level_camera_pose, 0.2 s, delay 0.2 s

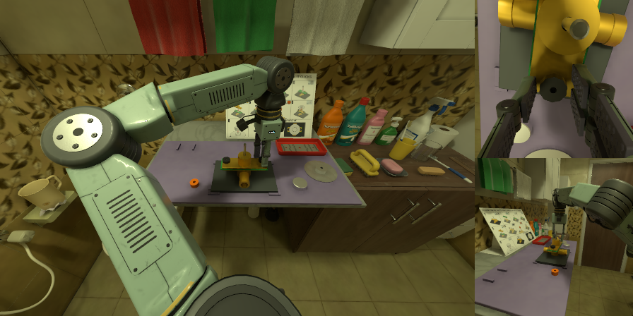R 83 334 398, 1 100 1, -16 0 99, 35. Base. Camera 439, 0 65 76, 100 0 0
R521583349501600501484500599035 B500500500

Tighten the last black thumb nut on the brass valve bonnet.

R521583349500600500499500600010
